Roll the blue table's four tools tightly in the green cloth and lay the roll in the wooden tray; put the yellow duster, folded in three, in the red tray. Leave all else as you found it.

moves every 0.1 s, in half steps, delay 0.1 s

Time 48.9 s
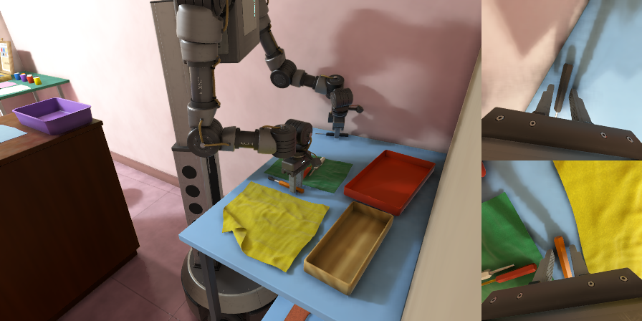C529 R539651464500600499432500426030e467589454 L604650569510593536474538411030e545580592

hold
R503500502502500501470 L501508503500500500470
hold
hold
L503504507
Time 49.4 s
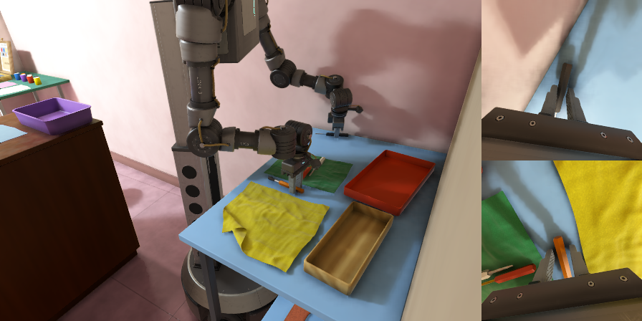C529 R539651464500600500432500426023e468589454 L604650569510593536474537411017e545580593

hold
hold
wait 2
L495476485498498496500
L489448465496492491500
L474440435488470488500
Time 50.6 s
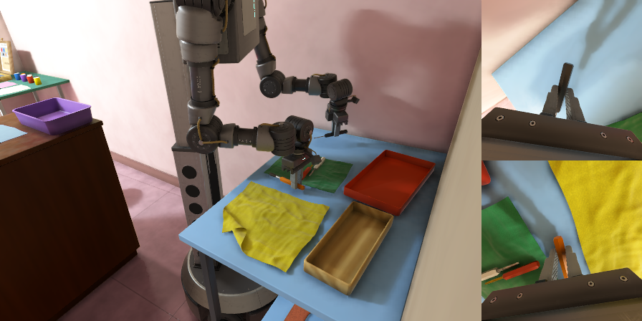C529 R539646464500600501427501432016e467589461 L594639545506598521520519404016e530587574

R516480508500600500500 L452504384477434502500
R519488507500602500500 L455504383481436500500
R523494509501602498500 L458504385482436496500
R525498513503598495500 L459504395482442491500
R527502517503586495500 L464502414486464492500
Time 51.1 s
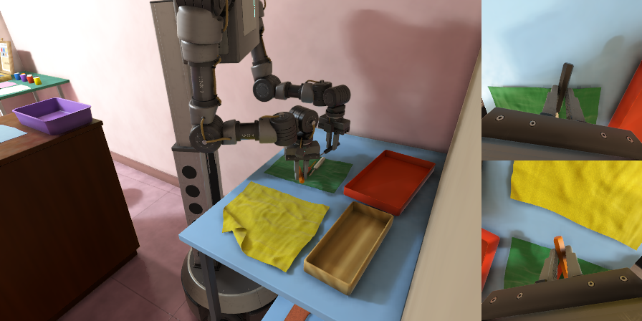C529 R544641467500600500401500511016e469589460 L582640515501600501571500430016e523587562

R527504517503566495500 L472502436490488494500
R518504509502536497500 L485500463495498497500
R506502501501514498500
hold
hold
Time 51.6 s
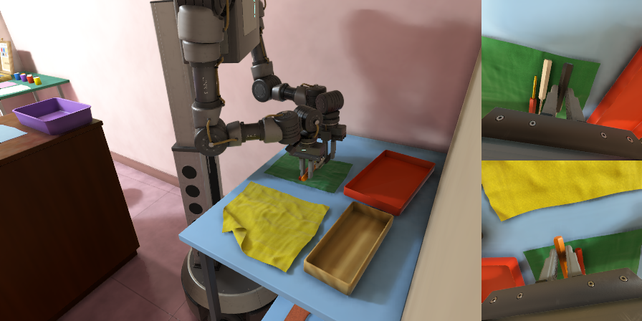C529 R549641469504600500418503557016e471590455 L577641500506600495582492443016e523587561

hold
hold
R500500500
L502500501
hold
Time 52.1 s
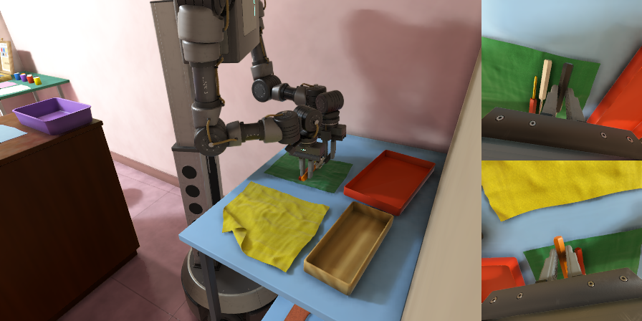C529 R549641469504600500418503557016e471590455 L577641500506600494582492443016e523587561

hold
hold
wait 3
Le510498495
hold
Le515496491
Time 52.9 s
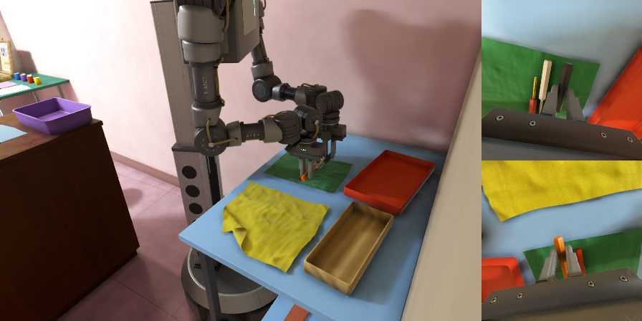C529 R549641470504600500418503557016e471590455 L577641500506600495582492443016e525586560

L504504493498500499500
L517508484493500493500
L525512478496500495500
L528514477506500506500
L526516476510502513500
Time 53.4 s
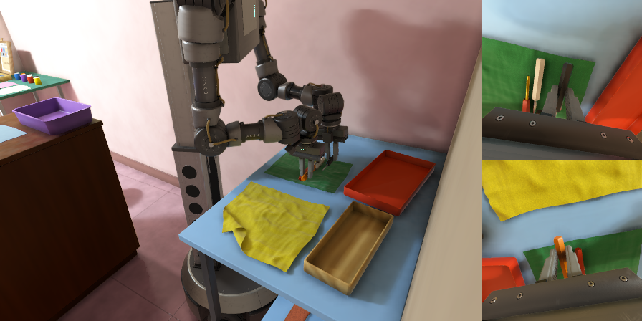C529 R549641470504600500418503557016e471590455 L581643497508599493581489443016e533584558

L524522477510502513500e556468455
L515528483508500510500
L509528494
L502522501500500500510
L499510502498500499508
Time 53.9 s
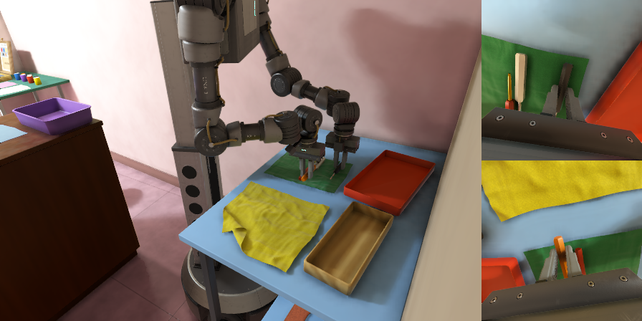C529 R549641469504600500418503557016e471590455 L585649493499600500582501442016e542578551

hold
L500500500
hold
hold
hold
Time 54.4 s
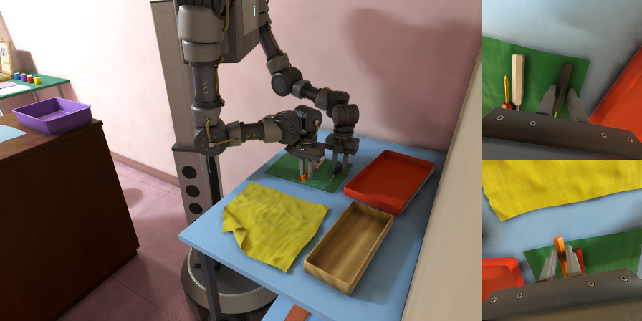C529 R549641469504600500418503557016e471590455 L585650493500600499582500442024e543578552

hold
R509500501 L502488501
R524500503 L506470501
R540500504 L522462506500500500512
R547502503 L544466516502500501500
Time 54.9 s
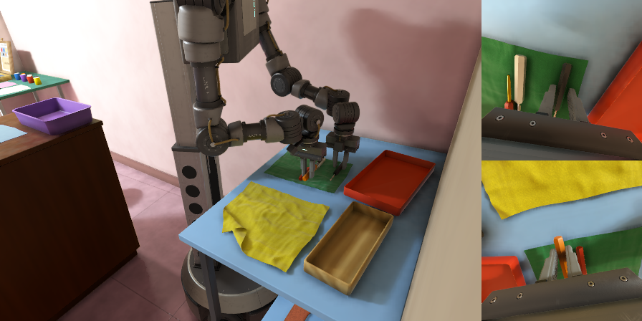C529 R551641470504600500418503557016e474590455 L586647493500600499582500442024e542579552

R551504505499500502500 L554478519
R552506506500500504500 L549490516502500501500
R541516506500500504500 L532498513
R524532507500500504500 L516498505
R509540505
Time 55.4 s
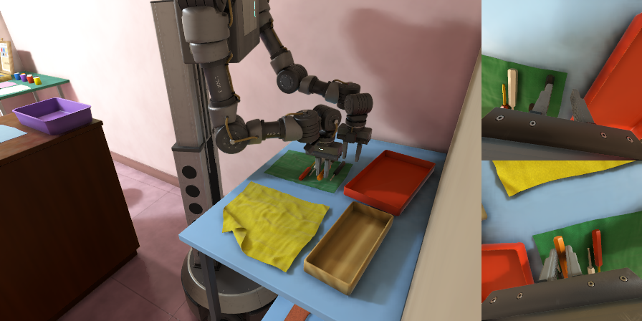C529 R564643471501600500418501557016e488589456 L597642497499600500582501442036e548575550

R501534503
R498522499500500500510
R500508500500500500508
hold
hold
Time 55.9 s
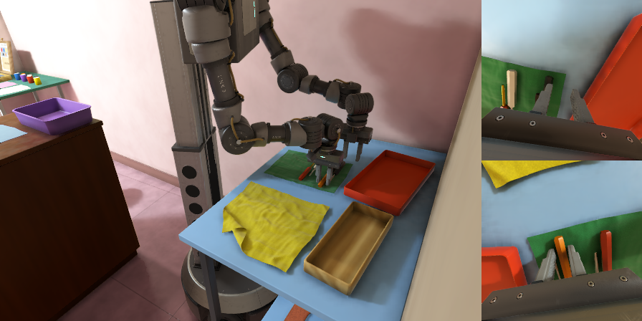C529 R565651472500600500418500557026e491589454 L597642497499600500582501442036e549575550

hold
hold
hold
hold
R500490500
R502470497501500498500
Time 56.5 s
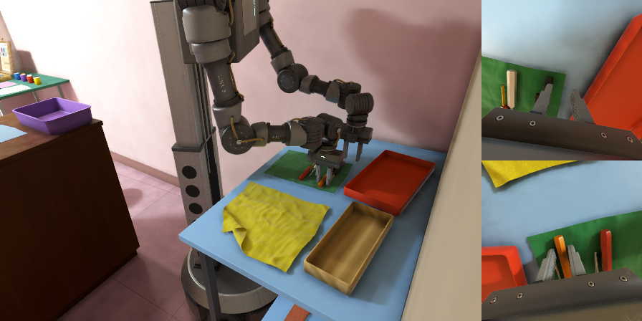C529 R565650472500600500418500557024e491589454 L597642497499600500582501442036e549575550

R509460482501500498512
R519462462
R524476454
R522488457
R516496470
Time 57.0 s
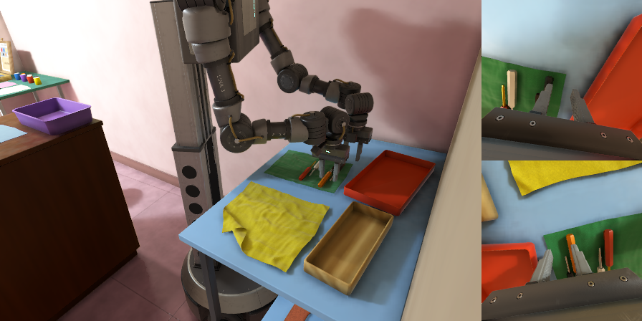C529 R568643466501600500418500557036e492588456 L597642497499600500582501442036e549575550

R507500485500500500500
hold
hold
hold
R492502514500500500493 L487502502500500500493
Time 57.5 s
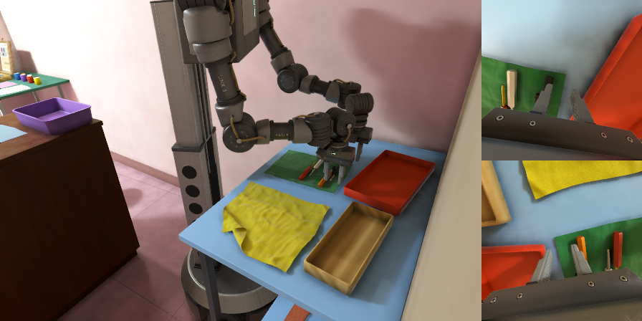C529 R570642462501600501418500557036e493588456 L597642497499600500582501442036e549575550

R480502528 L474504505
R472504537 L464508506
R471506539 L465510507499498497500
R477520533499500502500 L472522507
R485532524 L483534504
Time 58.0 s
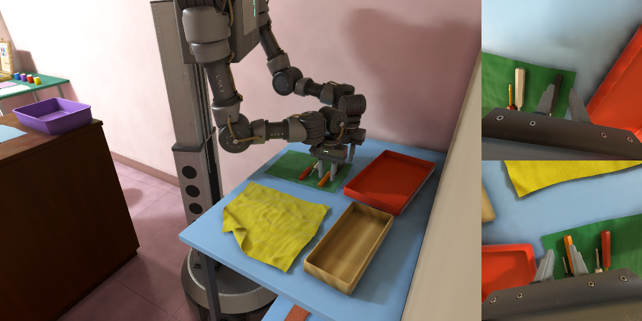C529 R565643469501600500418500557029e489589456 L591644498500600500582500443029e543579553

R494536510 L494534501
R499530502 L501524498
R500516500 L501512498
hold
L499500502
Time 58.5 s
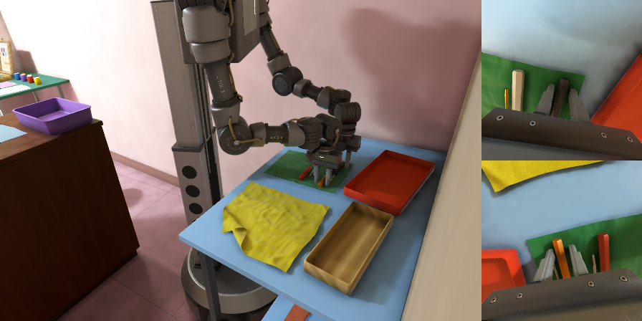C529 R563651472500600500418500557029e489589454 L589651499500600500582500443029e544579555

R500500500500500500471 L499500502500500500471
hold
hold
hold
hold
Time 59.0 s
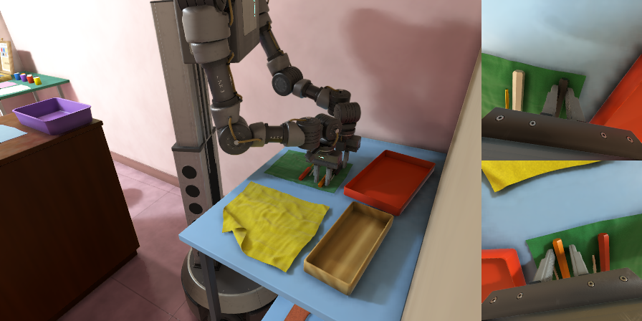C529 R563651472500600500418500557029e489589454 L589651499500600500582500443016e544579555

hold
hold
hold
hold
hold
R491486506 L491486506
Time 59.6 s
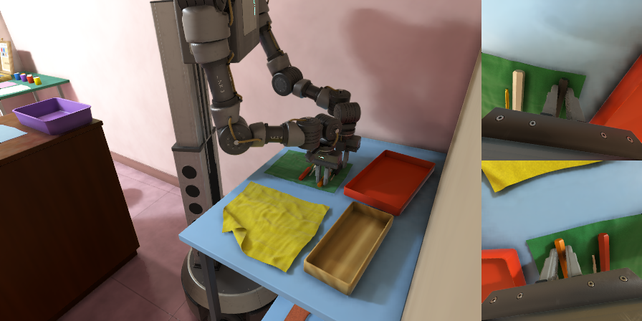C529 R563651472500600500418500557016e489589454 L588651499500600500582500443016e544579555

R482474515 L481474512
R469480523 L468480522
R462494528 L459496529
R469512523 L466514524
R482524515500500500510 L480524513500500500510
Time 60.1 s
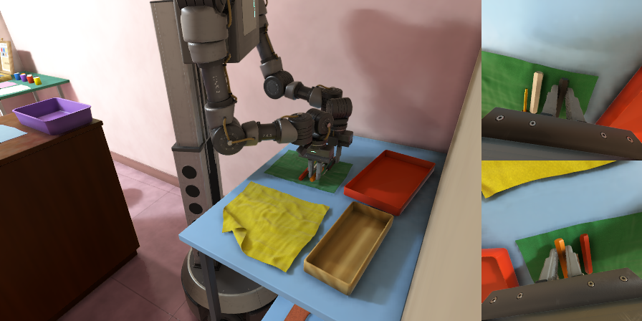C529 R556648477500600500418500557016e483590455 L581648504500600500582500443016e534584559

R492520505500500500508 L492518505500500500508
hold
hold
hold
hold
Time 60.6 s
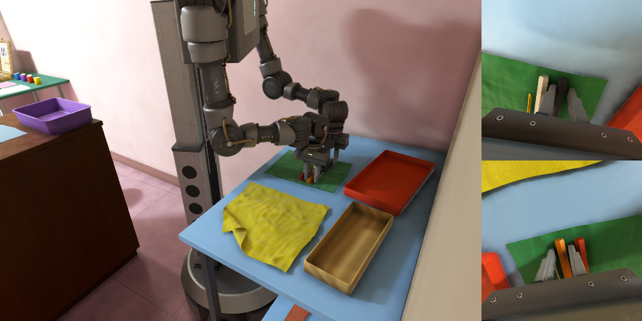C529 R555650477500600500418500557026e482590453 L580651505500600500582500443024e534584561

hold
hold
R503496499500500500512 L503496499500500500512
R508472491 L509476496496500495500
R520452479501500498500 L522456490494500491500
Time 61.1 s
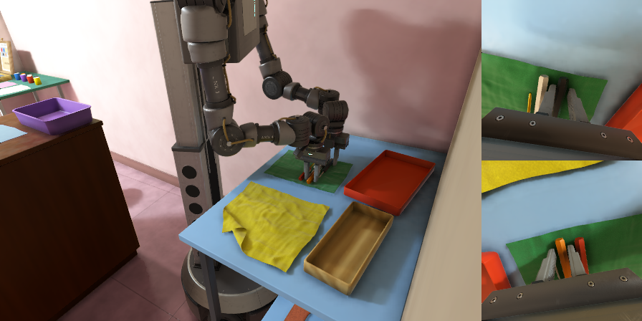C529 R556648477500600500418500557033e482590454 L581649504502600499582498443030e534584561

R543458456 L548458480498500496500
R562478433501500498500 L573474470502500504500
R565492432 L575490469505500508500
R551500447 L560498476505500508500
R527498472 L531498488504500505500
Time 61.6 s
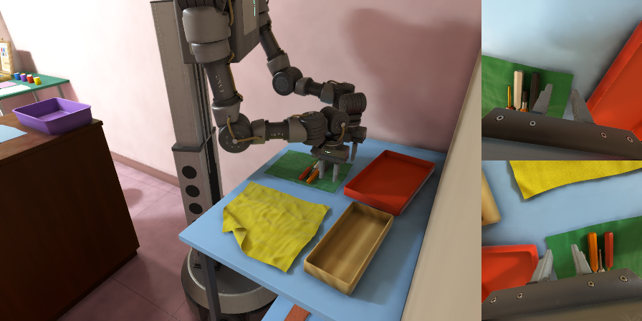C529 R570643463501600501418500557036e492588456 L596643498499600500582501443036e547576551

L508496498
R496498502
L497498501
R503504499499500502500 L500504500
R503516499501500503500 L500518500
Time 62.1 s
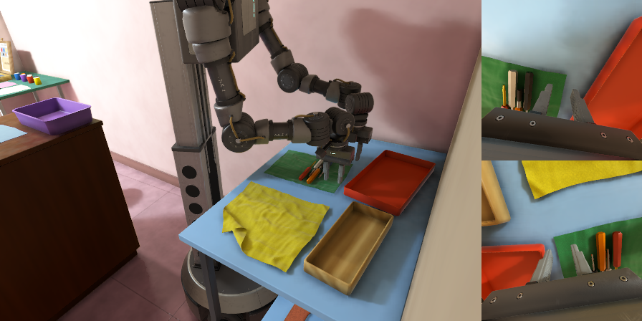C529 R570642462501600500418501557036e493588456 L597642498499600501582501443036e549575550

R502530501501500503500 L499530502
R499536502501500503500 L498536503
R499538502 L498538503
R500534500 L499534502
R498526499500500500491 L500526500500500500491
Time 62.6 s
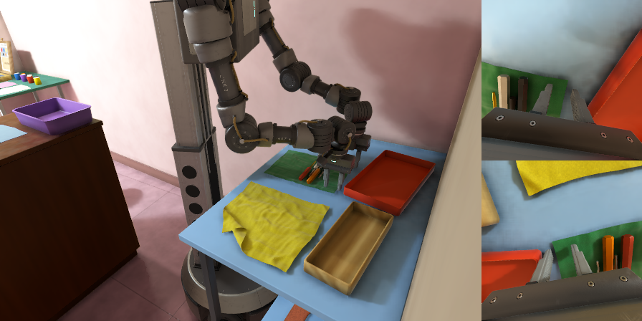C529 R570651462499600501418499557036e495588453 L597651498499600501582502443036e551574552

R496514502 L496514502
R492512505500500500482 L491512506498500499484
R492512505 L491512506
R492512505500500500491 L494512506500500500491
R489512507 L489514510
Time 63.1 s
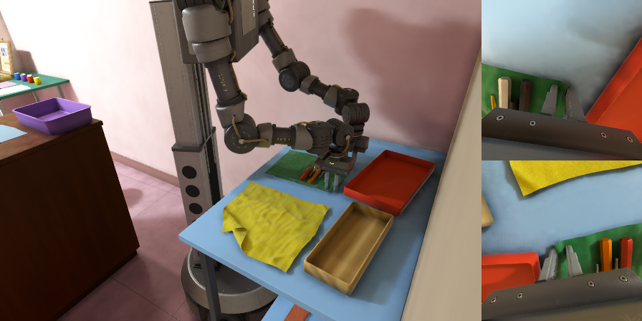C529 R569652463499600501418499557011e495588453 L595652499499600501582501443011e551574553

R492512505500500500495 L490514508500500500495
R490512505 L490514508
R493512503 L493514507
L495514509501500503500
R494512501
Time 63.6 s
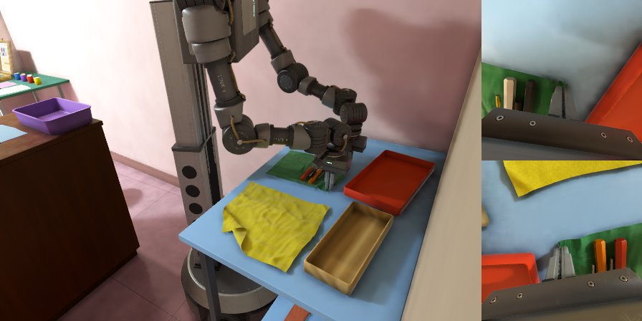C529 R568652464500600501418499557002e493588453 L594652499500600500582500443002e549576554

R494512501501500503490
hold
hold
R493496503 L493496507
R490480505 L490480508
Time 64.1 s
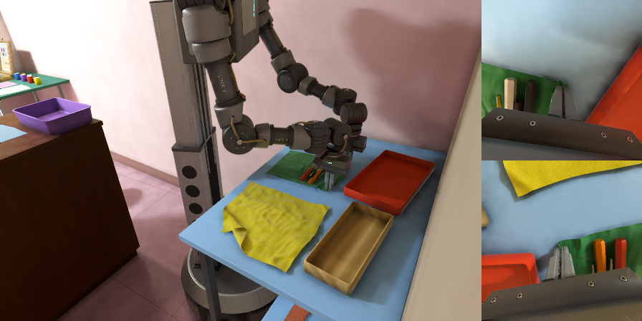C529 R568652464499600501418499557002e493588453 L594652500500600500582501443002e549576554

R483462513498500499500 L482464515498500499500
R470454522499500497500 L470454522498500496500
R456466529499500497500 L454466533497500493500
R447482536499500497500 L446484537
R446496537 L444498541
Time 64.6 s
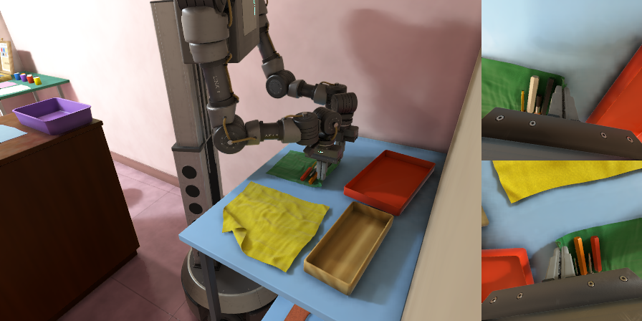C529 R559643470501600500418501557002e483589456 L585643506502600498582497443002e533584558

R446504537 L444506541503500502500
R446510537 L445510539502500504500
R450514535501500503500 L450512535502500504500
R459514529 L458514530
R471512520499500502513 L470512522502500501513
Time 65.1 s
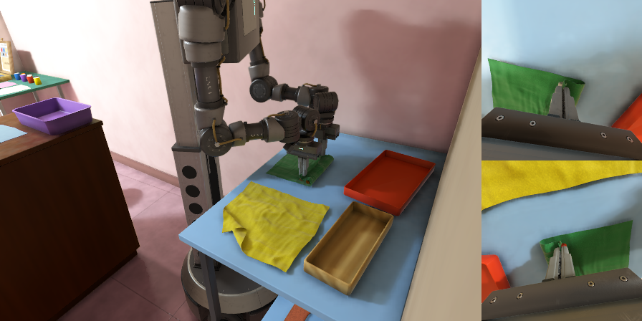C529 R547645479500600500418500557002e474590455 L572645515500600500582500443002e520587562

R485508509 L485508512
L495504504
hold
hold
hold
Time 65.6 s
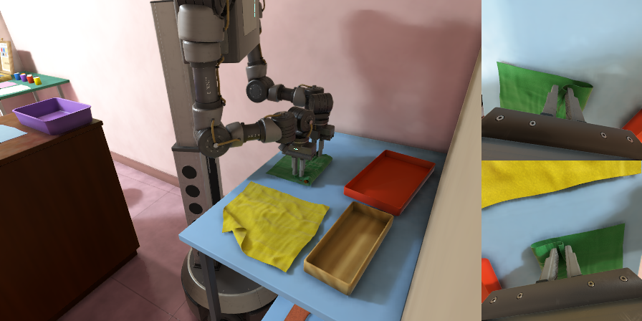C529 R544646481500600500418500557015e472590453 L569646517500600500582500443015e516588564

hold
hold
hold
R487482510502500497521 L486482508500500500521
R469466523502500492500 L469466521
